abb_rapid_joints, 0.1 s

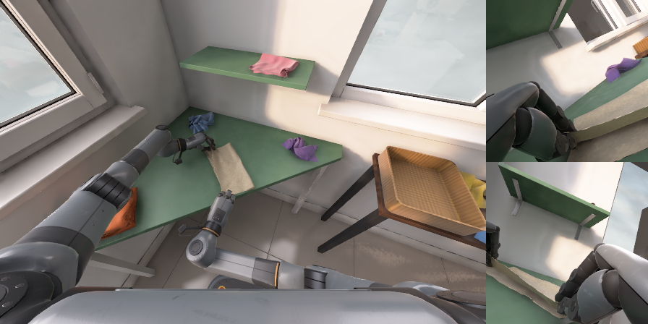R joints 12 0 -76 70 -75 -96 125, 442 75 806, 80 -11 -59, 49 -45 75, 0, tips 15 39 123, 23 47 124, 6 50 126, -13 47 121. L joints 47 33 -36 40 135 -55 -89, 703 155 807, 24 -58 -78, -46 64 -62, 0, tips 14 -42 123, 24 -49 125, 6 -50 126, -13 -48 121. Torso joints 646. Base. Head 0 50. Camera 127 1 1396, 64 0 -77, 0 -100 0
T_ROB_R: MoveAbsJ [12.0,0.3,-75.6,70.4,-75.0,-96.0,125.1], vmax, fine, tool0;
T_ROB_R: g_MoveTo 0.0;
T_ROB_R: Set_thumb [14.8,39.3,123.3];
T_ROB_R: Set_index [23.5,46.9,123.7];
T_ROB_R: Set_middle [5.6,49.7,126.2];
T_ROB_R: Set_ring [-12.6,47.2,121.1];
T_ROB_L: MoveAbsJ [46.9,33.4,-35.5,39.8,135.0,-54.8,-89.3], vmax, fine, tool0;
T_ROB_L: g_MoveTo 0.0;
T_ROB_L: Set_thumb [14.5,-42.2,123.0];
T_ROB_L: Set_index [23.7,-49.3,124.6];
T_ROB_L: Set_middle [5.6,-49.6,125.7];
T_ROB_L: Set_ring [-12.6,-47.8,121.0];
Set_torso [645.8];
Set_base [0.0,0.0,0.0];
Set_head [0.1,50.5];

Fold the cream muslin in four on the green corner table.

T_ROB_R: MoveAbsJ [12.0,-0.2,-75.6,69.8,-75.0,-96.0,125.3], vmax, fine, tool0;
T_ROB_R: Set_thumb [20.4,67.7,110.2];
T_ROB_R: Set_index [22.7,31.6,116.7];
T_ROB_R: Set_middle [5.6,38.3,119.8];
T_ROB_R: Set_ring [-13.1,47.8,121.1];
T_ROB_L: MoveAbsJ [46.8,33.6,-35.4,39.9,134.9,-55.0,-89.4], vmax, fine, tool0;
T_ROB_L: Set_thumb [20.5,-70.2,109.6];
T_ROB_L: Set_index [21.9,-32.0,116.4];
T_ROB_L: Set_middle [5.6,-38.7,119.8];
T_ROB_L: Set_ring [-13.1,-48.3,120.9];
Set_base [-0.2,0.0,0.0];
